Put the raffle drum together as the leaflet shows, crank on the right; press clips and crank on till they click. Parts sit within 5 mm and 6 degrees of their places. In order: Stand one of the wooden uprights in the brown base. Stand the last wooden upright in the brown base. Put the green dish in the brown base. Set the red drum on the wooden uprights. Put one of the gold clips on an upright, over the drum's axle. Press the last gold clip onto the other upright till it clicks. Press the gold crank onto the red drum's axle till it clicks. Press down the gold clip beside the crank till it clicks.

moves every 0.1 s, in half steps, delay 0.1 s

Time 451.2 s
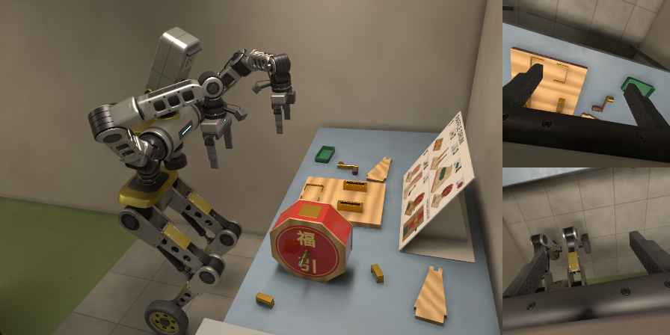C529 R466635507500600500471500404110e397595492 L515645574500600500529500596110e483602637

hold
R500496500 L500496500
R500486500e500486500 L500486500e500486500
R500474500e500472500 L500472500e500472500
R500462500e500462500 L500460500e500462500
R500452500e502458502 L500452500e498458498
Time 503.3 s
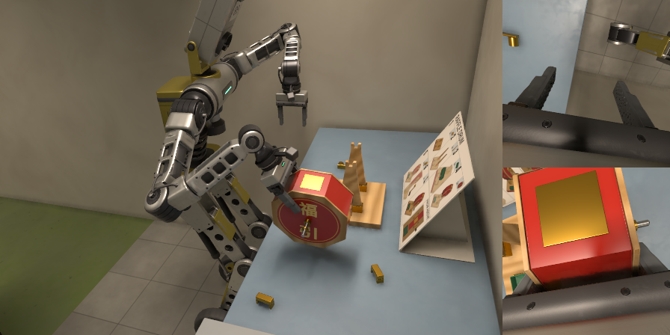C529 R521649476555583500464524410090e431643467 L525657603498600501406498534078e531588673

R535418581533490495500
R538416575531490495500e555446475
R539416569527490494500e558450481
R540416564523488496500
R542414564521486497500
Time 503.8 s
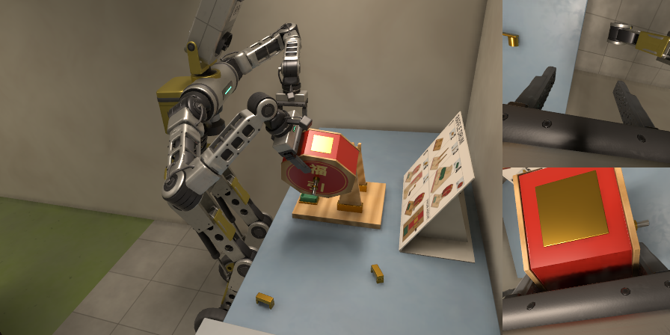C529 R531628496554579527472547416090e448631462 L525657603498600501406498534078e531588673

R546414565514486498500
R550414563511486498500
R552414564505486497500e599450525
R554418562498486498500e583428524
R557426560486488498500e571412526
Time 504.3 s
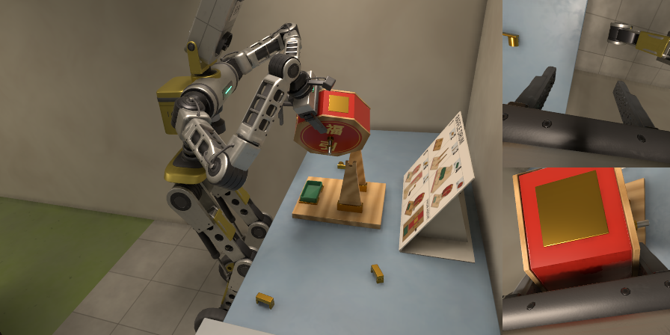C529 R545606514547579539484551416090e477619468 L525657603498600501406498534078e531588673

R559438561476492498500e569408538 Le500502500
R554460554470500497500e556418540
R545482544466508494500e539434535
R535504534465512492500e526448529
R526520529467514492500e522466526 L500500500
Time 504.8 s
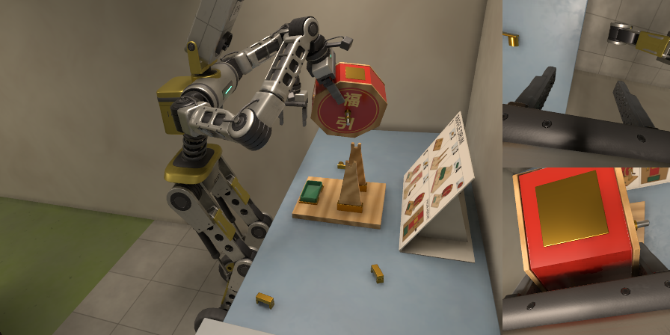C529 R557600526549586514481526405090e491599478 L525657603498600501406498534078e531588673

R518534525467516492500e517476521
R514546525469518491500e513478518
R509558520473518491500e514496514
R506568515479514492500e516514513
R502574511487508496500e510526504
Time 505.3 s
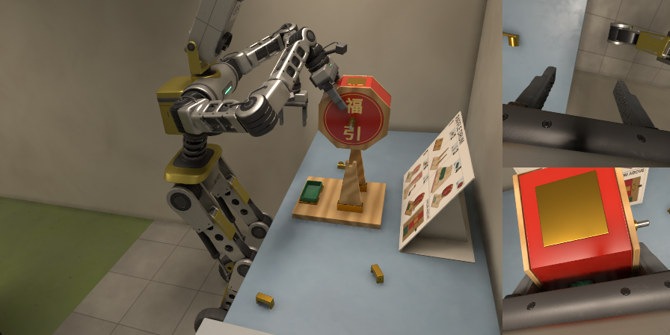C529 R561615532555582483467502406090e496597484 L525657603498600501406498534078e531588673

R499574506494504497500
R498574502
R498572500
R498566500
R498558500
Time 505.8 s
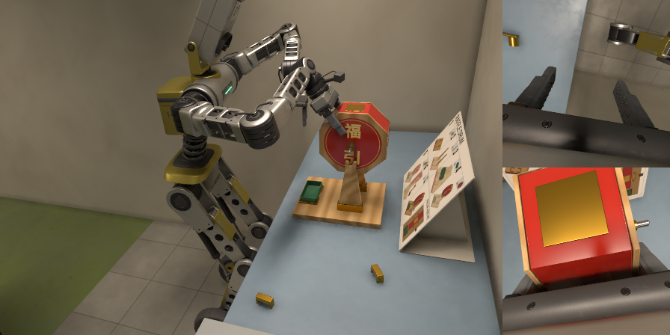C529 R561635532555581480465500406090e495606482 L525657603498600501406498534078e531589673

R498536502
R498512502
R500496502498500498500
hold
hold
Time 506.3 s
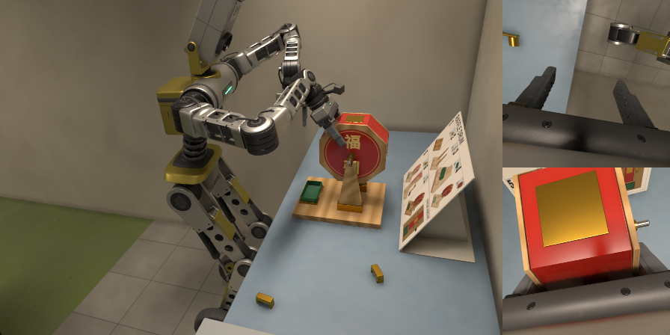C529 R561641532555581480465500406090e495608482 L525657603498600501406498534078e531589673

R498496500
R498500500
R498512498498500498500
R500522498
R500526500
R500522502
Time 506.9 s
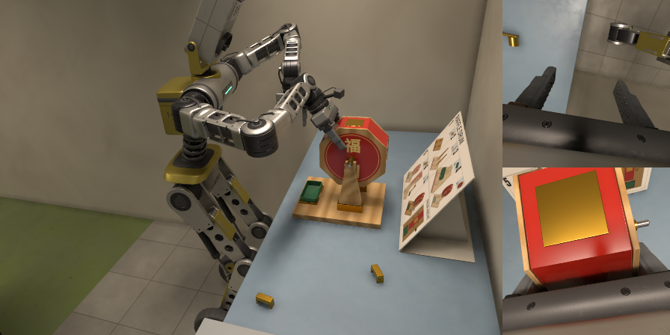C529 R561645532555581479465500406090e495611481 L525657603498600501406498534078e531589673

R498512502
hold
hold
R500498500498500498520
R498496500
R483478505
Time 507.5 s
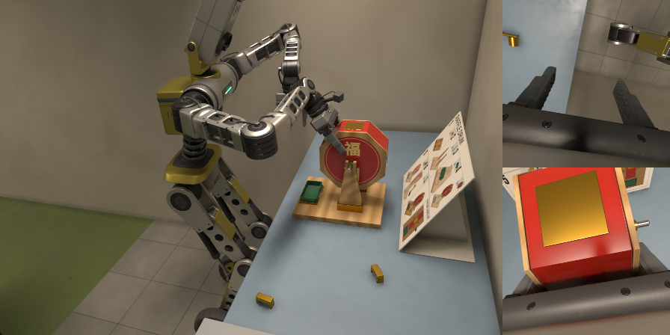C529 R561646532557580479466500406110e495611481 L525657603498600501406498534078e531589673

R468456511
R457438517
R449434516502502502460
R440448498508508503500e482460487
R433468477513516506500e463464469
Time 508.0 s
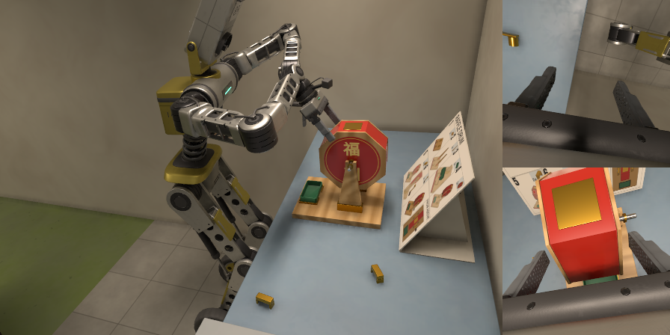C529 R550633535556580479465501406077e493603480 L525657603498600501406498534078e531588673

R433492454521524508500
R437512443525528510500
R440522435525528510500
R441522431525528510500
R443522430525530510500
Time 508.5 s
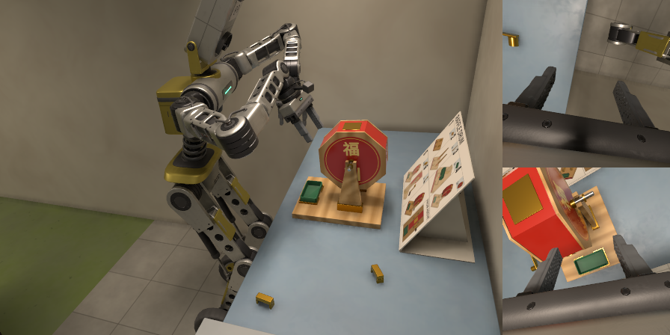C529 R533633521546587485444515418070e474605466 L525657603498600501406498534078e531588673

R445522428525530510500
R447524426525530510500
R450524425525530508500
R454524425525530508500
R454526423525530510500
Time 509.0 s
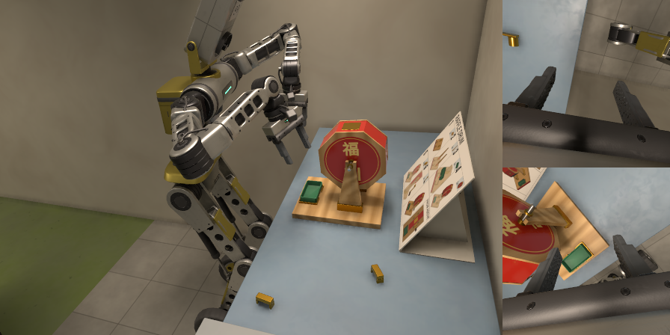C529 R519640501535593495423526442070e445609458 L525657603498600501406498534078e531588673

R456528424523528510500
R458528422523530510500
R460530422525530510500
R462532423525530510500
R462536423523530508500
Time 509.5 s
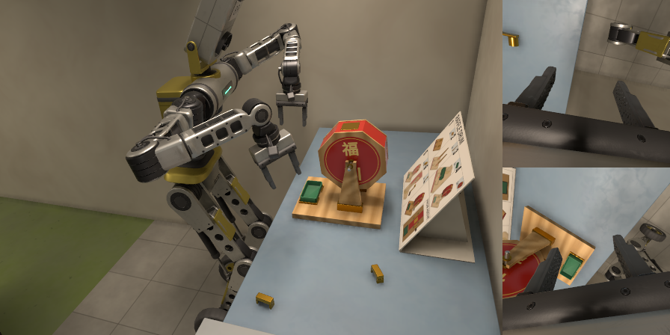C529 R508647481526596508408528472070e423607461 L525657603498600501406498534078e531588673

R464538423523530508500
R466538423523530510500
R468540424523530510500
R470544426521530508500
R472548426521530508500
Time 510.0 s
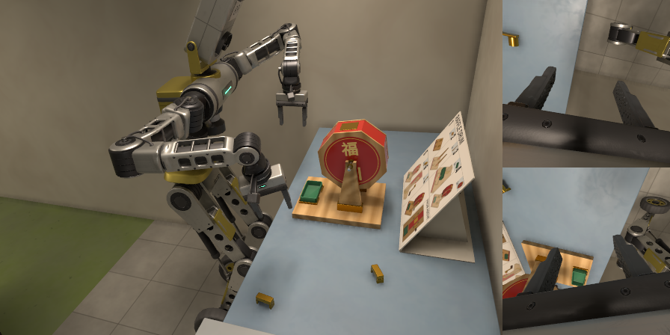C529 R499658460523595523403522505070e416606463 L525657603498600501406498534078e531588673

R473550429523530510500
R475552431523530510500
R475554431523532508500
R477558433521532508500
R478566437519528507500
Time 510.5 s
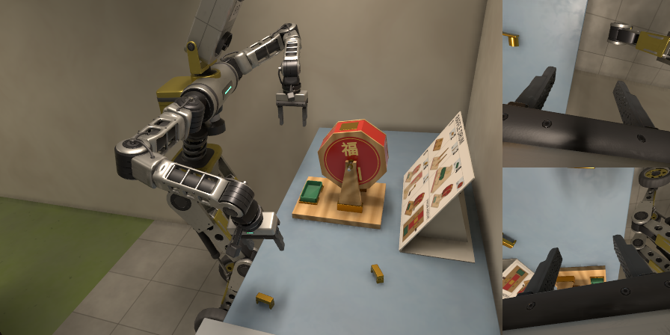C529 R492672441524590536407510536070e422608461 L525657603498600501406498534078e531588673

R483570444517524507500
R488566462511518506500
R493556481506510503500
R495534491
hold
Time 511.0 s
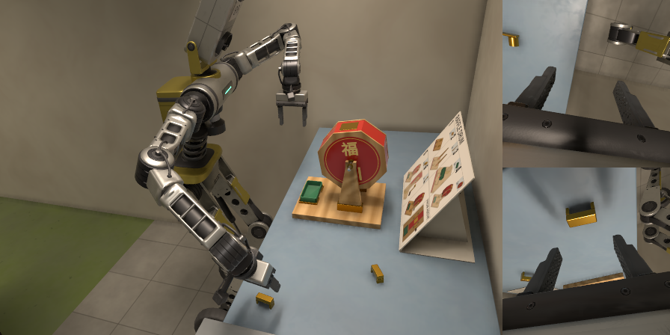C529 R489688431526587543414501551070e432614459 L525657603498600501406498534078e531588673

hold
hold
hold
R504516503
R504534503502500500500
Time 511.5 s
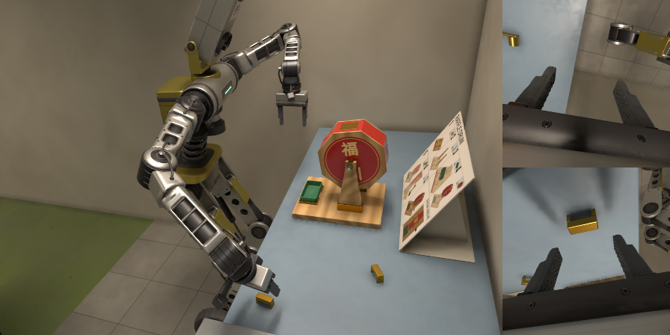C529 R489690431526587542414501551070e432614459 L525657603498600501406498534078e531588673

R504542503502500502500
R502542500
R500538500
R500534500
R498520500
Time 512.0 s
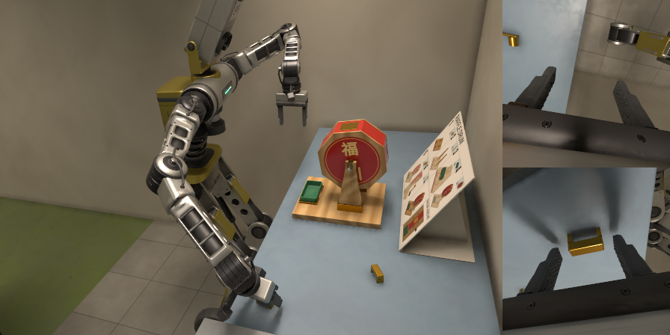C529 R489700431525587543414500551070e438619459 L525657603498600501406498534078e531588673

hold
R500500500
R500500500500500500460
R500500500500500500460
R500500500500500500460
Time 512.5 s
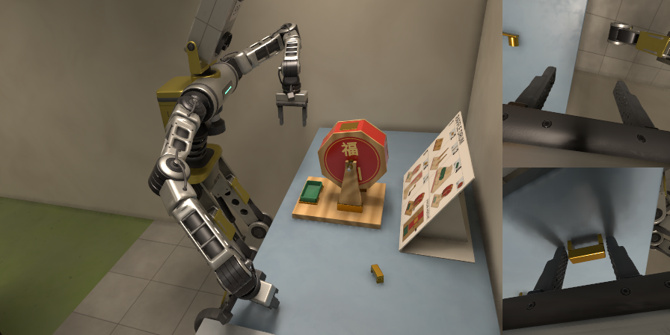C529 R489701431525587543414500551043e438620459 L525657603498600501406498534078e531588673

R500500500500500500490
R500500500500500500490
R500500500500500500490
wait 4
R502474502
R505448505
R517432519
R532430538502498500500
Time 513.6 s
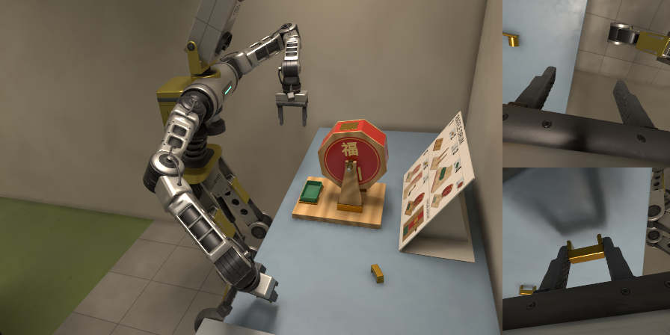C529 R491692433525587543414500551043e433615459 L525657603498600501406498534078e531588673

R550438555502496500500
R560448565500494500500
R563454571
R565454572500496498500
R565456572502494498500
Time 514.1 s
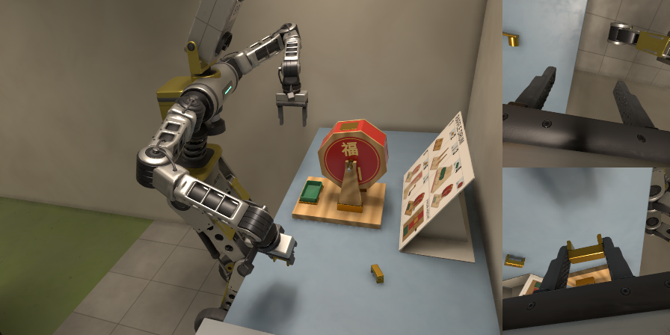C529 R506678450524587543412500548043e431612459 L525657603498600501406498534078e531588673

R565456572502494500500
R563456571e531500495
R563454571500496500500e537496494
R565454572500494498500
R565456572
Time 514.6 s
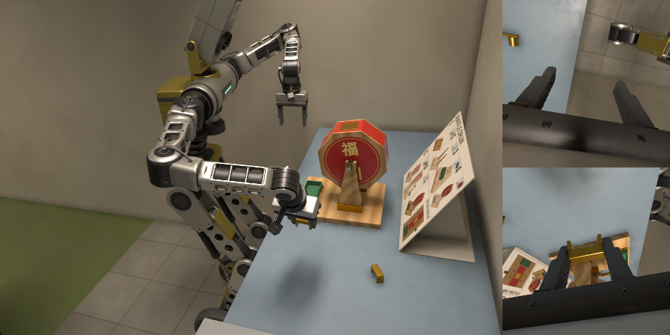C529 R523666469522587545410500543043e440612458 L525657603498600501406498534078e531588673

R563456571502496500500
R563456571502494500500
R565454572500494500500
R565456572500496500500
R563454571500496498500
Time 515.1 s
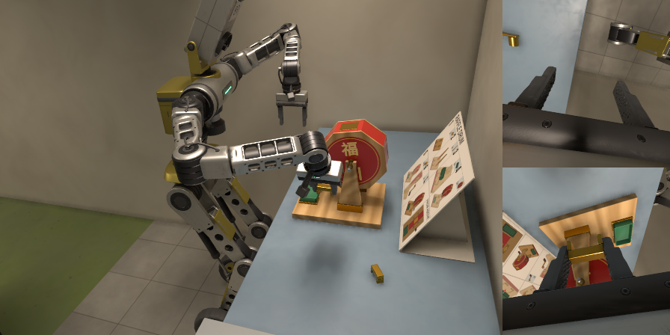C529 R540654489519587546408499539043e458612460 L525657603498600501406498534078e531588673

R563456571500496498500e574482519
R563456571500496500500
R563460571500496500500
R555478568500496500500
R548498563500496498500
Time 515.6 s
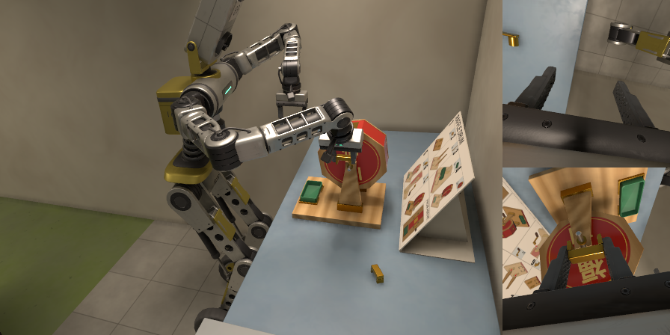C529 R556644508517587547407499536043e477608468 L525657603498600501406498534078e531588673

R534518550
R520528536
R509522520
hold
hold
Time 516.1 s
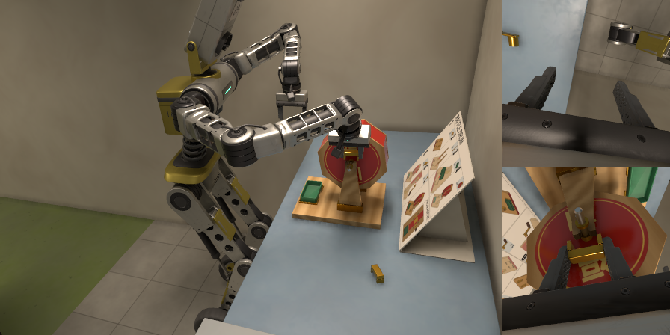C529 R562649517518586547406500535043e483610471 L525657603498600501406498534078e531588673

hold
hold
R498510498
R498520498
R498524498
R500520500
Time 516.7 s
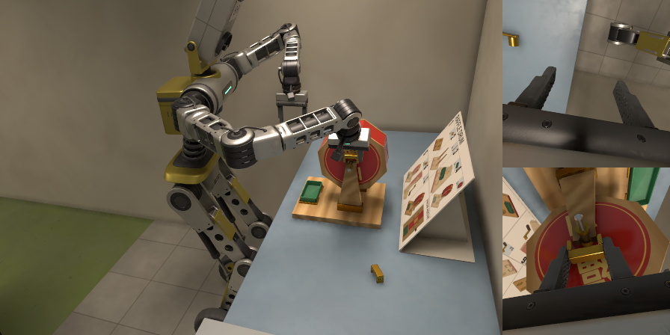C529 R561652516518586547406500535043e482612471 L525657603498600501406498534078e531588673

R500512500
hold
hold
hold
R500504500
R500510500
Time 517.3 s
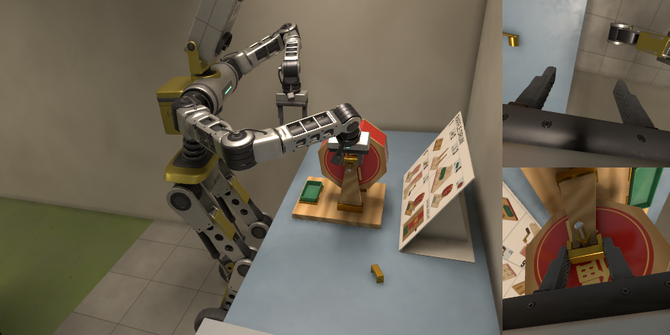C529 R561654516518586547406500535043e482612471 L525657603498600501406498534078e531588673

R500514500
R498522500500500502500
R498528498
R498534498
hold
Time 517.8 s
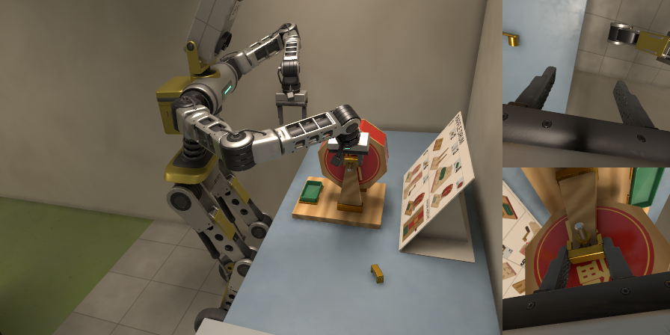C529 R561654516519585548406501535043e482613471 L524657603499600501406498534078e531588673

hold
R498524498
R498512498
R498502500
R500494500
R500492500
